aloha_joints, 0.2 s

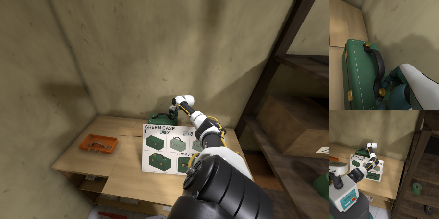R joints 18 59 53 67 -52 -21, 412 -709 945, 0 0 -100, 97 -25 0, 14, tips 15 27 124, 15 67 125, 6 43 70, -10 40 65, -22 39 59. Torso joints 451. Base. Head -54 37. Camera 41 -79 1568, 47 -65 -60, -81 -58 0
[0.314, 1.024, 0.928, 1.162, -0.902, -0.366, 0.14, 0.015, 0.027, 0.124, 0.015, 0.067, 0.125, 0.006, 0.043, 0.070, -0.010, 0.040, 0.065, -0.022, 0.039, 0.059, 0.451, 0.000, 0.000, 0.000, -0.951, 0.641]

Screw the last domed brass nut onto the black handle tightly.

[0.331, 1.021, 0.911, 1.169, -0.917, -0.402, 0.14, 0.014, 0.027, 0.124, 0.015, 0.066, 0.125, 0.006, 0.043, 0.073, -0.010, 0.040, 0.066, -0.021, 0.039, 0.059, 0.451, 0.000, 0.000, 0.000, -0.951, 0.641]
